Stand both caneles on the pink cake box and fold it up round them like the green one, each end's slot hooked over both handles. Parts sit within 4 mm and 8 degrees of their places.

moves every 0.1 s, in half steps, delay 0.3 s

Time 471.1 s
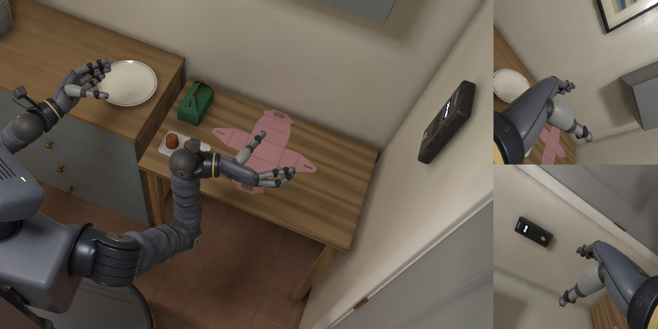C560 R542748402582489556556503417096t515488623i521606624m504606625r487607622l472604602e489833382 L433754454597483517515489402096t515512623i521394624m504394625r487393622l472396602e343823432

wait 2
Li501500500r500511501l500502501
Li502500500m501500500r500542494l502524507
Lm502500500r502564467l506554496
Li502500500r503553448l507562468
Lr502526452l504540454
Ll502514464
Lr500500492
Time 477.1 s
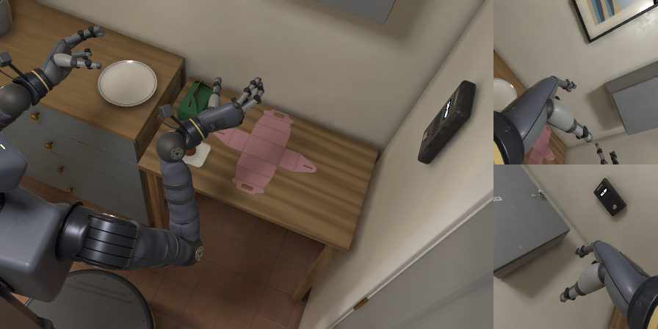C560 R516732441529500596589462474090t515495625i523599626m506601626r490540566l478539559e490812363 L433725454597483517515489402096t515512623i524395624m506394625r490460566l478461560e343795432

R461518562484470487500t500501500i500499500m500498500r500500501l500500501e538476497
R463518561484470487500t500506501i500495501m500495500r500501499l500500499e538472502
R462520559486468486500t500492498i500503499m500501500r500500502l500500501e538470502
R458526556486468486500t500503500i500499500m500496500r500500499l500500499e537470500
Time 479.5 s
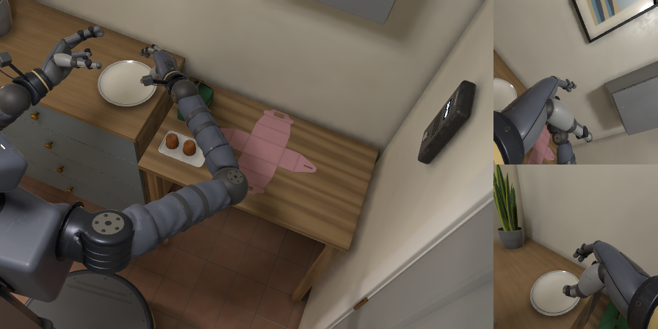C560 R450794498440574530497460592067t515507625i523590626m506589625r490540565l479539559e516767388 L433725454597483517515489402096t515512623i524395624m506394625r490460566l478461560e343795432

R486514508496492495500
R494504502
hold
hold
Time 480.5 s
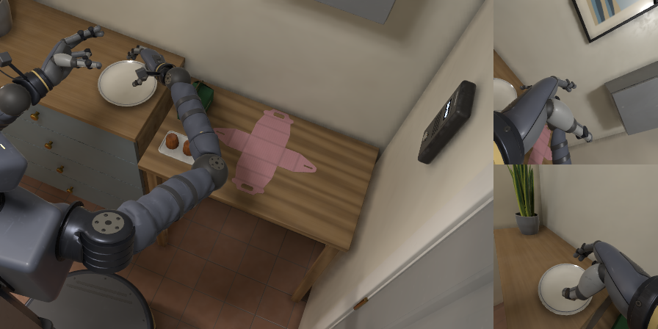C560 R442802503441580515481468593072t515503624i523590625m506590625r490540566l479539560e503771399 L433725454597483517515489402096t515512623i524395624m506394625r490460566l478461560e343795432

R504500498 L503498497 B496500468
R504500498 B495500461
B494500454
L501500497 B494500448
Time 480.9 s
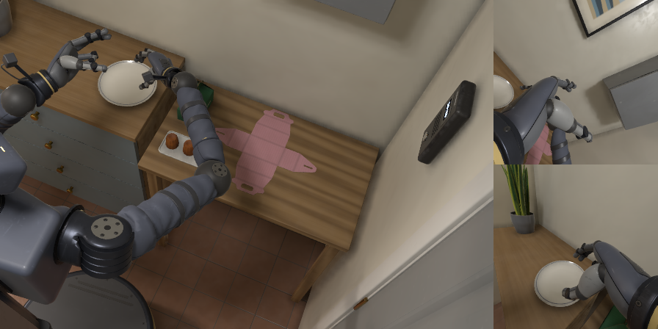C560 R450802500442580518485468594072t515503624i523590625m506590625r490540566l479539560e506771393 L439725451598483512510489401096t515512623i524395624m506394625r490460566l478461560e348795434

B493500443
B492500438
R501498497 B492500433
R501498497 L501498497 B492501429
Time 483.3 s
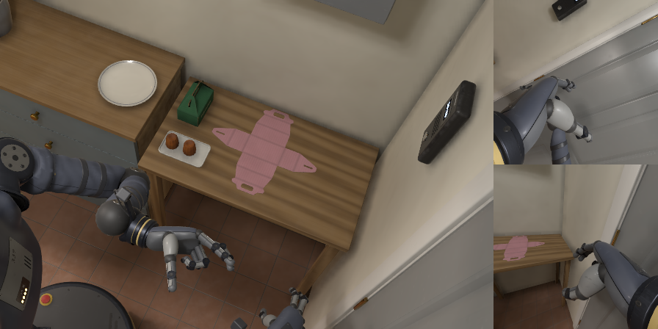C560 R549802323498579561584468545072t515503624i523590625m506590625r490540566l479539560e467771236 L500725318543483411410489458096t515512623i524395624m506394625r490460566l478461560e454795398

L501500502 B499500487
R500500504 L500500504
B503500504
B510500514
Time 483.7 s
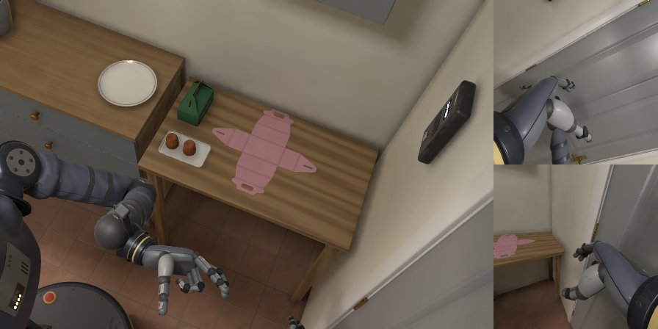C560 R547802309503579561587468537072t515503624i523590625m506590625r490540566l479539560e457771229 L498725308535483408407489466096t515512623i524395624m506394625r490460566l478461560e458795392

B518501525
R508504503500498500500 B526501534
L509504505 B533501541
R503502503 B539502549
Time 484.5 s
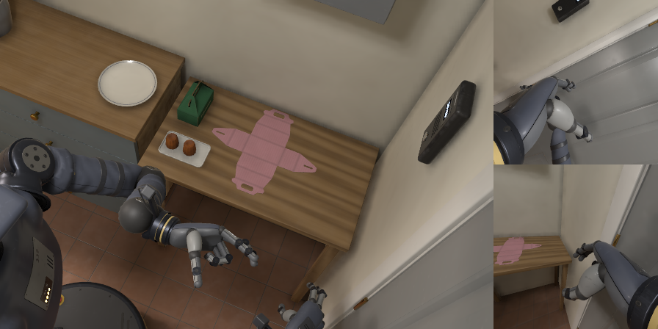C560 R564802334494579561581468550072t515503624i523590625m506590625r490540566l479539560e486772242 L514725325548483414412489453096t515512623i524395624m506394625r490460566l478461560e464795403

L502500504 B557504577
B558504576
B557504576
B556504575
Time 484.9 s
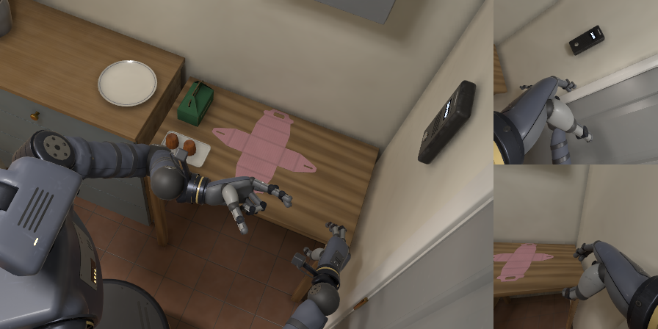C560 R580802375481579558568468566072t515503624i523590625m506590625r490540566l479539560e524772269 L534725357565483426424489435096t515512623i524395624m506394625r490460566l478461560e468795422

B553504571
B550504566
B545503560
B540503552
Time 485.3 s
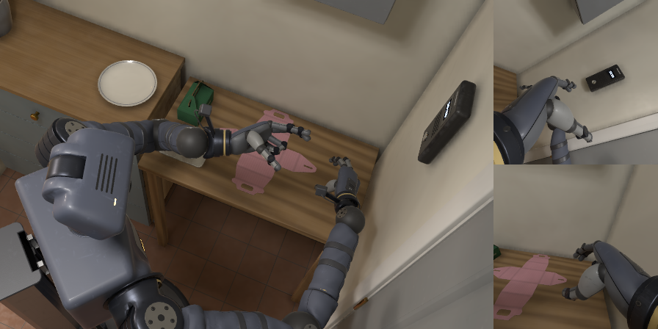C560 R588802425468579552550468580072t515503624i523590625m506590625r490540566l479539560e559772308 L547725396581483444442489419096t515512623i524395624m506394625r490460566l478461560e467795443

B534502545
R498496494 L498498494 B528502536
B521502526
B513501516
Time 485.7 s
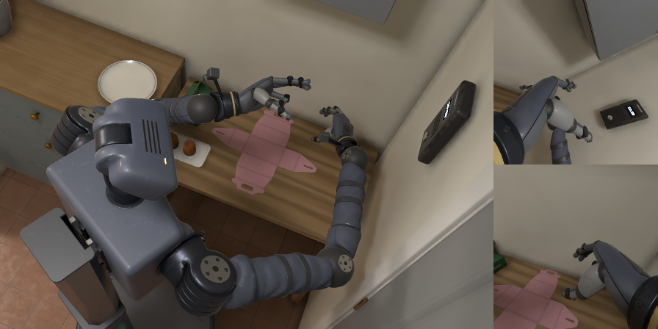C560 R585802465459579544534468589072t515503624i523590625m506590625r490540566l479539560e579772344 L551725429590483461459489410096t515512623i524395624m506394625r490460566l478461560e463795459

R501498493 L499498492
hold
hold
hold
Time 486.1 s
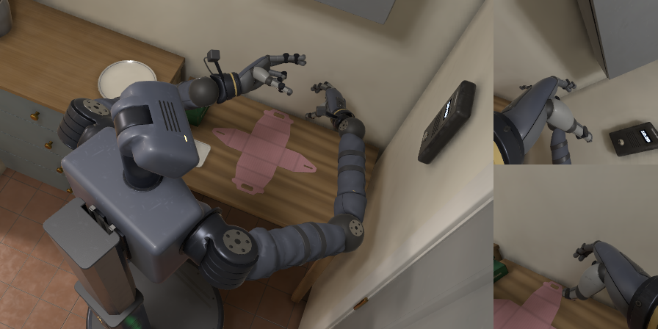C560 R582802483455580541526468591072t515503624i523590625m506590625r490540566l479539560e586772362 L551725444593483469467489406096t515512623i524395624m506394625r490460566l478461560e461795466

hold
R500502504
hold
hold
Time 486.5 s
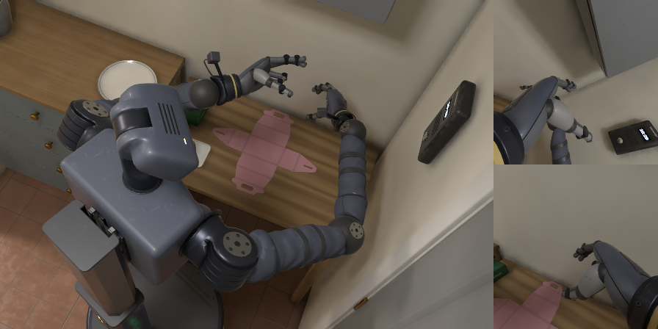C560 R582802481455579541526468591072t515503624i523590625m506590625r490540566l479539560e586772361 L551725442593483468466489406096t515512623i524395624m506394625r490460566l478461560e461795466

L499498498
hold
B500500500
Re492516501
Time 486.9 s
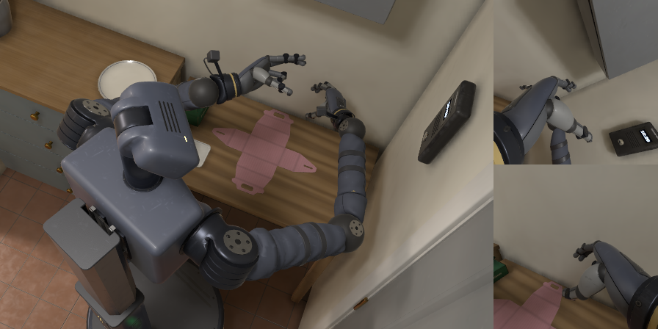C560 R582802482455579541526468591072t515503624i523590625m506590625r490540566l479539560e586772362 L551725443593483469467489406096t515512623i524395624m506394625r490460566l478461560e461795466

Re484534502 L499500498
Re478542505
Re475542508
Re472542512
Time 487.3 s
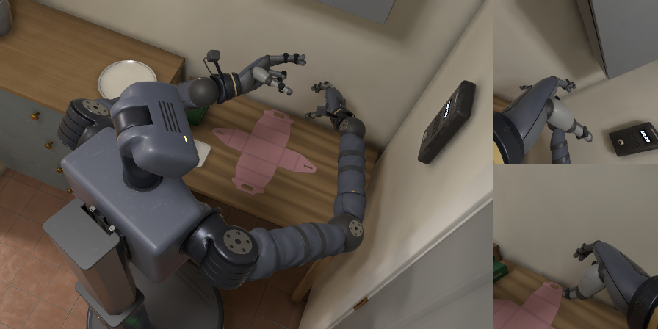C560 R582802482455579541526468591072t515503624i523590625m506590625r490540566l479539560e586773362 L551725443593483469467489406096t515512623i524395624m506394625r490460566l478461560e461795466

Re469540513
Re466538516
Re465536519
Re463534520
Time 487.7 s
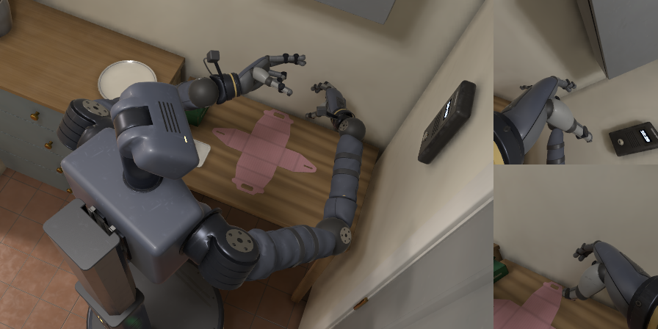C560 R582802482455579541526468591072t515503624i523590625m506590625r490540566l479539560e580782364 L551725443593483469467489406096t515512623i524395624m506394625r490460566l478461560e461795466

Re460532523
Re459528526
Re464522524
hold
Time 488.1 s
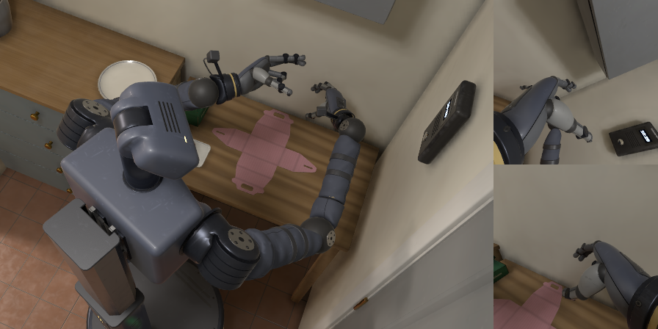C560 R582802482455579541526468591072t515503624i523590625m506590625r490540566l479539560e572790368 L551725443593483469467489406096t515512623i524395624m506394625r490460566l478461560e461795466

hold
hold
R494514492498500501500 L498520505502500506500t500499500
R489534483495500504500e507510475 L493544514506502510500i500502501
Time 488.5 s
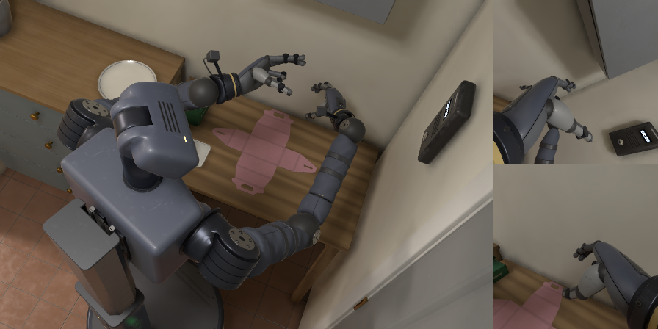C560 R582802482455579541526468591072t515503624i523590625m506590625r490540566l479539560e565795372 L551725443593483469467489406096t515512623i524395624m506394625r490460566l478461560e461795466

R482554477492500508500e503518466 L487566521511502515500t500495501i500504501m500503500r500500499l501500499
R479566470490502508500 L487582525512502519500t500491503i500505502m500506501r500500498l501500498
R475574465489502511500 L486590528513502521500t500494502i500503501m500505500l500500499e415510514
R475576465488500512500 L486594528513504521500t500500501r500500501l500500501e412502513
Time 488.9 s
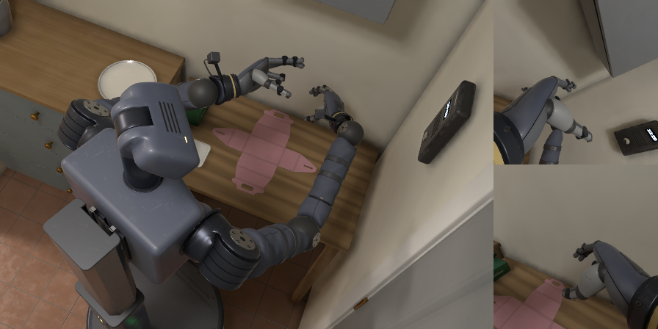C560 R581806480454579539526470592072t515503624i523590625m506590625r490540566l479539560e566796369 L550730444594487468467490406096t515511623i524395624m506394625r490460566l478461560e457796467

R476578464487500510500 L486594528514504522500r500500501l500500501e420498511
R476576464489502509500 L486594528512502523500t500501500i500501500m500501500e430494508
R477572466491502510500 L487594527512502523500t500494501m500503500e435492505
R478566468490500508500 L487592527514502522500t500498500i500500499e441490505
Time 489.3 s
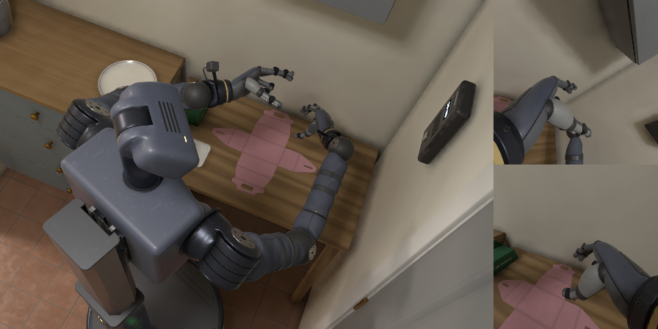C560 R575821473448579533529480593072t515503624i523590625m506590625r490540566l479539560e563803362 L547750450594505466466494406091t515505625i524399626m506399626r490460565l478461559e438799470

R483552475492500506500 L487592527513502521500t500495501i500501500e450490504
R489534485493500505500 L488592529513502521500t500485501i499507501m500508500r500500497l500500498
R495518493 L487594527514504522500t500501500i500501500m500501500r501500500l501500500
L487592527514504522500t500491501i500505501m500506500r500500499l500500499
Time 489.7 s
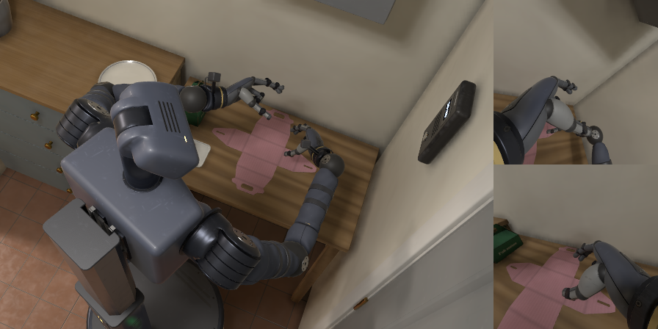C560 R570838465443577528531489594072t515503624i523590625m506590625r490540566l479539560e559808356 L544772456591524465465498406087t515503625i524400626m506402625r490460566l479461560e424797471

L487592527514502522500t500507498i500499499m501498500r500500502l500500501e477490503
L487594527514502522500t500499500i500501500m500504500r499500500e484492502
L487592527514502522500t500487500i500506501m500510499r500500498l501500499e489496500
L489592526513502521500t500500499i500502499m500501500r500500501l501500500e495500498
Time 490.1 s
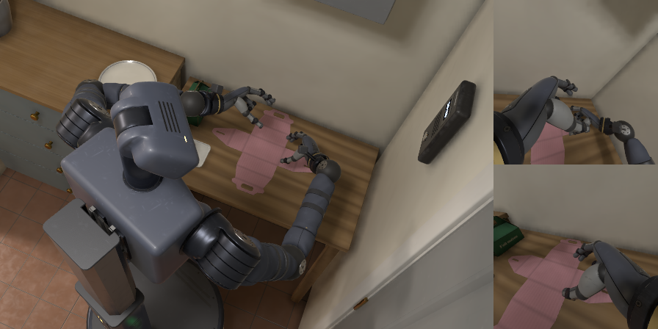C560 R568843463441577525531493595072t515503624i523590625m506590625r490540566l479539560e558809355 L541794463584542467463501407078t515498626i523404626m506406625r490460565l479461559e415795471

L489592526513502521500r500500501e499502498
L487594527512502523500t500507498m500496500l500500501e504504498
L488590524512502523500i500498500m500501500e507506497
L490582522512502519500t500495501i500502501m500505500r500500499l500500499e509506496
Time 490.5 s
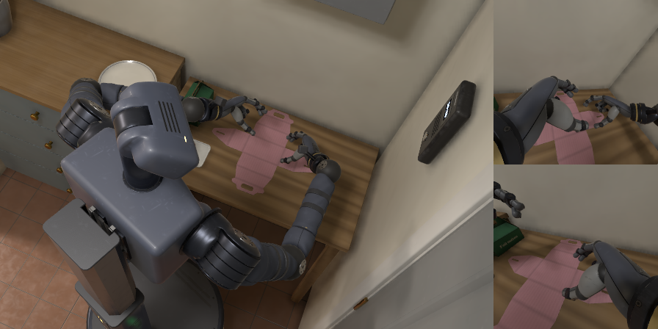C560 R568842463441577525531493595072t515503624i523590625m506590625r490540566l479539560e558809355 L538815469575559470461505408064t515490626i523409627m506413625r490460564l479461558e412794471

L492564516511502515500t500499500i500503500m500501500r500500501l500500501
L496544510506502510500t500501500
L499522507502500506500r500500501l500500501
L499508503
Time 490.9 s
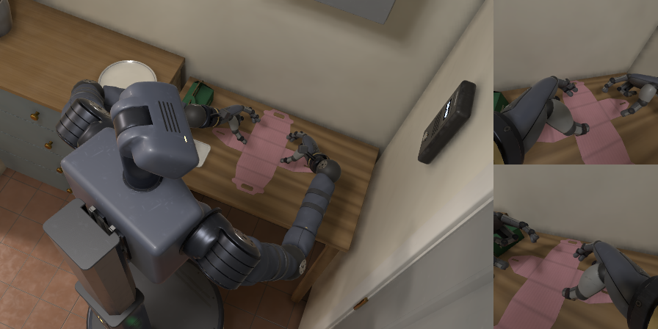C560 R568842463441577525531493595072t515503624i523590625m506590625r490540566l479539560e558809355 L535836475564573475458507410073t515496624i523407626m506410625r490460566l479461559e414795471

hold
hold
hold
R498516505 L498516505
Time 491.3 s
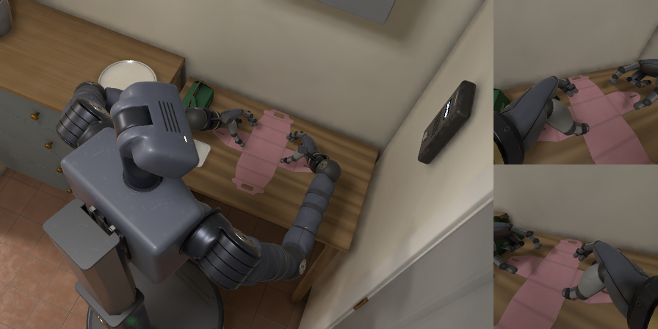C560 R568842463441577525531493595072t515503624i523590625m506590625r490540566l479539560e558809355 L534842476560576477457507410072t515497624i523410625m506410625r490460567l478461560e415796470

R498534510 L498534510
R498546510500498500500 L498544510500498500500
R498548510 L497548508
R498540505 L497540503
R500528500 L498530501
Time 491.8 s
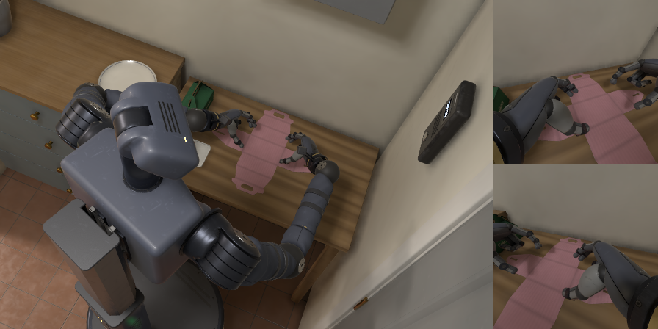C560 R568846464441577525531493595072t515503624i523590625m506590625r490540566l479539560e557809357 L534846477560576477457507410072t515497624i523410625m506410625r490460567l478461560e415798469

R500520500 L500520500
R500516500 L499516498e504504498
R500514500 L499514498t499499500
R500514500t497501500 L500514500501500502500
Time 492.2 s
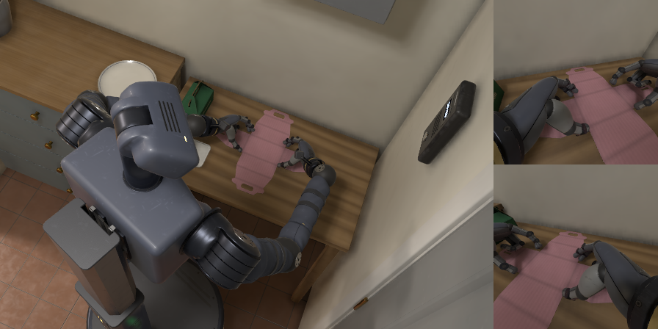C560 R567855465441577525530493595072t515503624i523590625m506590625r490540566l479539560e555809360 L534855479561576478458507410072t515497624i523410625m506410625r490460567l478461560e416801466

Lt496500500
Rt495501500
Rm499500501 Lt495500500
Rt494502500 Lt494500500
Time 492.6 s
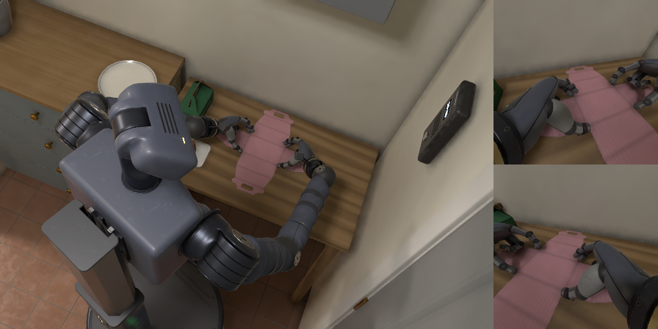C560 R568855465441577525530492595072t518503624i523590625m507590625r490540566l479539560e555809361 L534856478561576478458507410072t518497624i523410625m507409625r490460567l478461560e416801466

R498514496 L501512497
R500510480t493502500 L505508481t493500500m498501501
R505508459 L508506462
R509506444500502500500t492499500 L511506448501502502500t493502499
R512508434t492497500m499498500 L513508438
R514508434500502500500t492496500 L514508436500502500500t494504499m500502500
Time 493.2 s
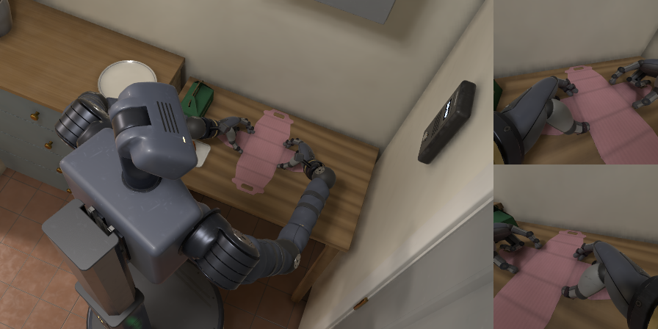C560 R568855463441577525531492595069t517506625i523590625m507592626r490540566l479539560e555810359 L534855476561576478458507410070t516494625i523410625m506409625r490460567l478461560e416802465

R512508434t492494499 L513510436500502500500t495505499e511522474
R512508434498502501500t491493499 L513510438t496506499
R513510436t491492498 L513510438503502501500t496507499
R511508443t491492498 L512510445
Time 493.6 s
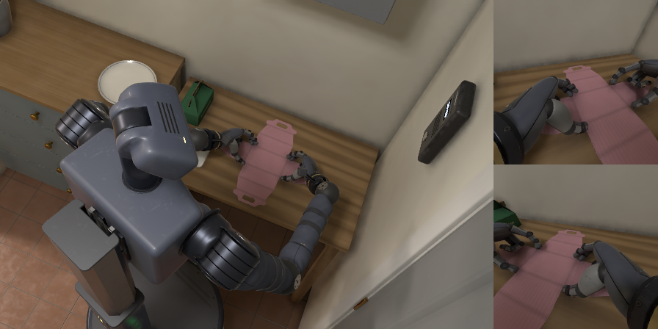C560 R570855450441576527533492594067t517508625i523590625m506590626r490540566l479539560e555813347 L537855464560576476456507410068t514493624i523410625m505410626r490460567l478461560e418806461

R509508453499500498500 L509508455501502502500t496508500m501500500
R504510472t492493498 L504510474t496508500
hold
Rm501500500 Lt496506499
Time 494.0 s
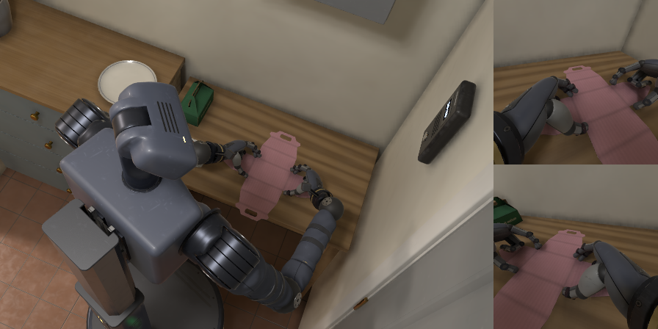C560 R572855438441576527534493594071t515505625i523590625m506590626r490540566l479539560e555814335 L539855452560576476455507411069t514494624i523410625m506411626r490460567l478461560e420810456

Rt492494499 Lm500499500
R500506496 L500504496
R500490496 L498488494
R502470495502500499500t496497500 L493468499502498499500t498502499i500501500e491492510
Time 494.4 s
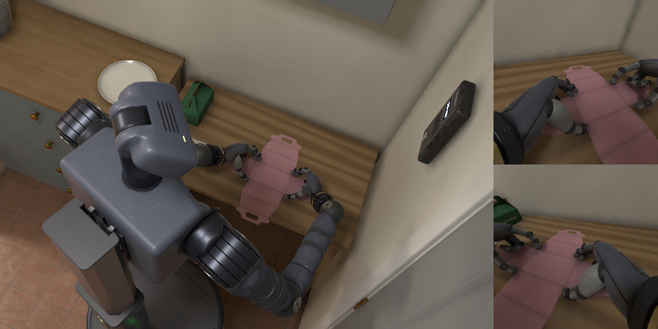C560 R573855436442577527534493594071t515504624i523590625m506590626r490540566l479539560e555814332 L539855451560576475455506411072t515497625i523410625m507411626r490460567l478461560e421811455

R504458494503502501500t503510501i500496500m499496499r500500499l500500499 L469462509500486496500t502491501i500504500m500504499r500500499l501500499e470494502
R508458492503506501500t506523501i500491501m499491499r500500497l500500497 L443468513500476494500t504480501i500509501m500509499r500500497l501500497
R511462491504508500500t505503500i500497500m500497500r499500500l501500500 L426478515500470494500t503496501i500502500m500501500r500500499l501500500
R515466489504510500500t502502500i500496500m500497501r500500501l500500501 L421484518498466494500t502489500i500507500m500506500r500500498l500500499
